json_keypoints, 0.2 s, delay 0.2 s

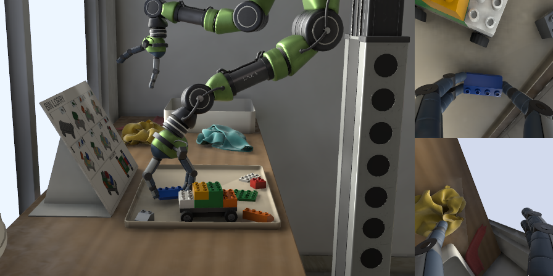R 624 -369 253, 58 -5 -81, 78 -25 57, 126, tips 0 -75 146, 12 74 147, -12 74 147. L 444 327 33, 0 0 -100, 92 39 0, 57, tips 0 36 145, 12 -38 147, -12 -38 147. Base. Camera 327 1616 453, 2 -98 -22, -100 -2 1
{"right": {"points": [553.6, -363.1, 350.8, 566.6, -350.2, 211.5, 680.4, -387.0, 295.3], "thumb": [0.0, -74.9, 145.6], "index": [11.5, 73.7, 146.7], "middle": [-11.5, 73.7, 146.7]}, "left": {"points": [443.8, 327.1, 152.6, 479.1, 342.5, 32.6, 408.3, 312.5, 32.6], "thumb": [0.0, 36.0, 144.6], "index": [11.5, -37.8, 146.5], "middle": [-11.5, -38.0, 146.5]}, "base": [0.0, 0.0, 0.000]}

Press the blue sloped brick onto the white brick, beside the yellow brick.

{"right": {"points": [553.5, -362.9, 350.8, 566.5, -350.0, 211.5, 680.3, -386.8, 295.4], "index": [11.5, 73.6, 146.8], "middle": [-11.5, 73.6, 146.8]}, "left": {"points": [441.6, 330.3, 221.4, 467.9, 347.0, 101.4, 414.9, 314.4, 101.3], "thumb": [0.0, 1.9, 133.0], "index": [11.5, -7.8, 138.6], "middle": [-11.5, -8.0, 138.6]}, "base": [-0.1, 0.2, 0.000]}
